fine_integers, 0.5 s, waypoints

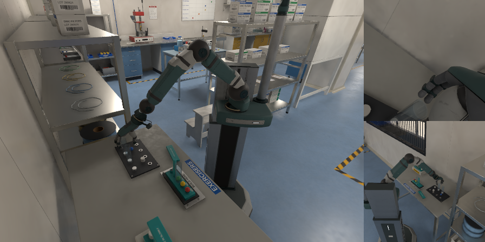R 345 -570 971, 2 -4 -100, 43 -90 4, 43, tips 15 18 125, 24 76 126, 7 76 125. Base. Camera 1084 -212 1587, -85 -9 -52, -11 99 1
34510,-56957,97051,30221,6809,119,4318,1487,1778,12464,2396,7606,12552,680,7584,12508,0,0,0

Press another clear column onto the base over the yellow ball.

34545,-56963,91132,30212,6817,133,3167,1486,2378,12463,2395,7004,12553,680,7084,12508,26,0,2
